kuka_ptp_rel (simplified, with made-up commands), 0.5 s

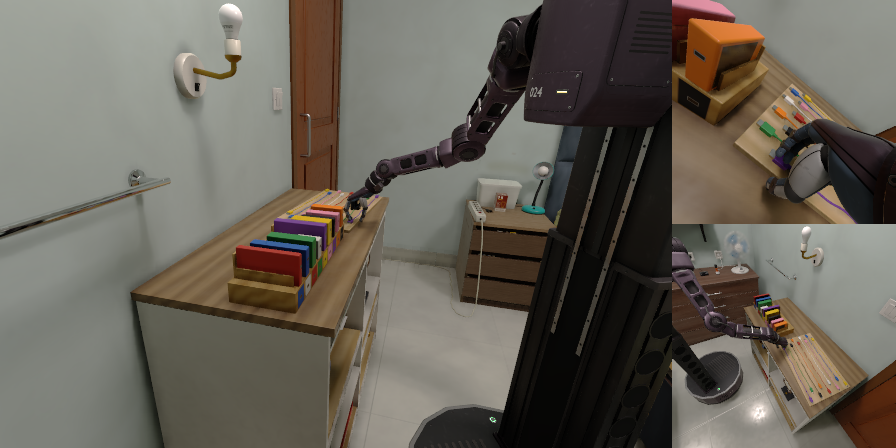R joints -11 41 21 60 57 -35 -14, 325 -558 815, 2 5 -100, 87 -49 -1, 26, tips 13 20 104, 20 59 105, 5 59 105, -9 34 56, -18 33 50. Torso joints 820. Base. Camera 567 573 1214, -14 -93 -34, -99 14 3

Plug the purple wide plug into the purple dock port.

PTP_REL {A1 0.67, A2 -0.09, A3 -0.33, A4 -1.18, A5 0.59, A6 0.43, A7 -1.05}
GRIP(26.2)
